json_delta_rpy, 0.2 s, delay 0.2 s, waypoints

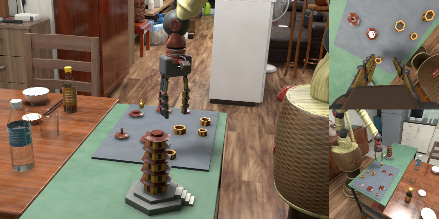R 532 52 155, -1 1 -100, -83 -56 0, 57. Base. Camera 337 1301 649, 17 -92 -37, -98 -19 2

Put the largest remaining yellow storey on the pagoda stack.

{"arm": {"position": {"x": -2.7, "y": -92.2, "z": -40.0}, "rotation": {"roll": -0.7, "pitch": -0.1, "yaw": -9.3}}, "base": {"forward": 0.2, "left": -0.3, "turn_left": 0.0}}
